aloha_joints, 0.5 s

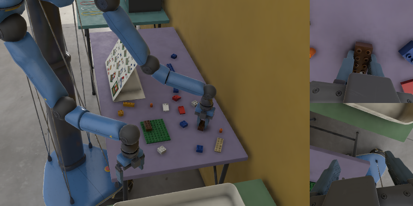R joints -18 29 73 0 -102 18, 582 -56 906, 0 0 -100, 0 -100 0, 94. L joints 34 28 51 0 -80 -98, 504 496 780, 0 0 -100, -90 -43 0, 31. Torso joints 737. Base. Camera 1223 -549 1969, -55 53 -65, 66 75 4
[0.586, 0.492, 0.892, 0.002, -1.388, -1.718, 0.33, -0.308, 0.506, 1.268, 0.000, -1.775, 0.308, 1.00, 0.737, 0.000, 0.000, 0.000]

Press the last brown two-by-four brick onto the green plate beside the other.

[0.585, 0.460, 1.019, 0.002, -1.482, -1.716, 0.00, -0.308, 0.505, 1.271, 0.000, -1.776, 0.308, 1.00, 0.737, 0.000, 0.000, 0.000]
